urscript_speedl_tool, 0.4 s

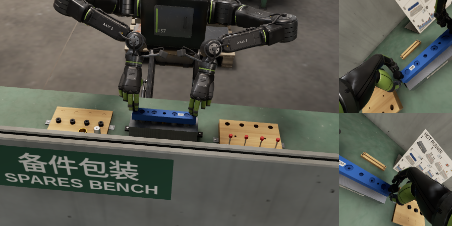R -88 929 1054, -1 100 0, -12 0 -99, 31, tips 15 24 124, 24 70 126, 6 70 125, -10 40 64, -21 40 58. L 132 930 1035, 0 100 1, 26 -1 97, 31, tips 16 -24 124, 24 -70 126, 7 -69 126, -10 -40 61, -22 -39 55. Base. Camera 1869, 3 68 73, 100 -4 0

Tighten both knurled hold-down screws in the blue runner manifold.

speedl(in_tool([-0.004, 0.001, 0.001, -0.01, 0.01, -1.55]), a=5) # right
rq_move(174) # right
set_thumb([0.000, 0.000, 0.000]) # right
set_index([0.000, 0.000, 0.000]) # right
set_middle([0.000, 0.000, 0.000]) # right
set_ring([0.000, 0.000, 0.000]) # right
set_little([0.000, 0.000, 0.000]) # right
speedl(in_tool([0.003, 0.001, 0.000, -0.01, -0.01, -1.55]), a=5) # left
rq_move(173) # left
set_thumb([0.000, 0.000, 0.000]) # left
set_index([0.000, 0.000, 0.000]) # left
set_middle([0.000, 0.000, 0.000]) # left
set_ring([0.000, -0.002, 0.004]) # left
set_little([0.000, 0.000, 0.003]) # left
set_base([0.000, 0.000, 0.000])
